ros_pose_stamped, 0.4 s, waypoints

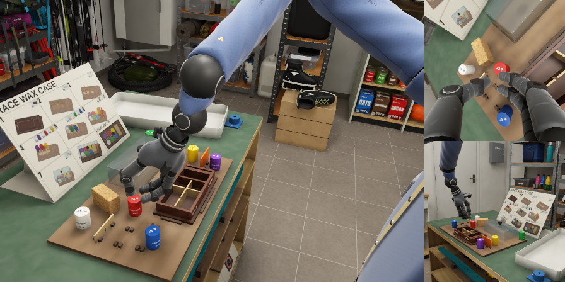R 703 120 110, 43 21 -88, -46 -79 -41, 14, tips 0 -19 176, 15 17 178, -15 17 178. Camera 146 590 687, 51 -70 -51, -79 -61 6
pose: {position: {x: 0.7029, y: 0.1197, z: 0.1096}, orientation: {x: -0.928, y: 0.279, z: -0.180, w: 0.168}}
gripper: {position: 0.0139}
thumb: {thumb_x: 0.0000, thumb_y: -0.0192, thumb_z: 0.1764}
index: {index_x: 0.0152, index_y: 0.0172, index_z: 0.1780}
middle: {middle_x: -0.0152, middle_y: 0.0172, middle_z: 0.1780}

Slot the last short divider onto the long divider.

pose: {position: {x: 0.7225, y: 0.1922, z: 0.1060}, orientation: {x: -0.861, y: 0.485, z: -0.086, w: 0.127}}
gripper: {position: 0.0144}
thumb: {thumb_x: 0.0000, thumb_y: -0.0191, thumb_z: 0.1767}
index: {index_x: 0.0152, index_y: 0.0179, index_z: 0.1778}
middle: {middle_x: -0.0152, middle_y: 0.0179, middle_z: 0.1778}
